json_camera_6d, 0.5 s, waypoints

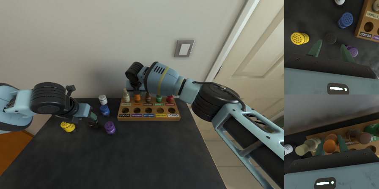R -31 -2 612, 0 48 88, 100 1 0, 37. L -263 110 452, 0 47 88, 100 0 0, 61. Base. Head 0 42. Camera 1352, 0 -74 -67
{"right": {"position": [-0.031, -0.002, 0.612], "rotation": [0.007, -0.879, 0.476, 1.000, 0.008, -0.001], "gripper": 0.037}, "left": {"position": [-0.263, 0.110, 0.452], "rotation": [0.002, -0.880, 0.475, 1.000, 0.004, 0.003], "gripper": 0.061}, "base": [0.000, 0.000, 0.000], "head": [0.002, 0.733]}

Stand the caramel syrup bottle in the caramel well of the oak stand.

{"right": {"position": [-0.031, 0.005, 0.618], "rotation": [-0.004, -0.882, 0.471, 1.000, -0.002, 0.003], "gripper": 0.031}, "left": {"position": [-0.263, 0.110, 0.452], "rotation": [0.005, -0.882, 0.471, 1.000, 0.011, 0.010], "gripper": 0.061}, "base": [0.000, 0.000, 0.000], "head": [0.003, 0.733]}
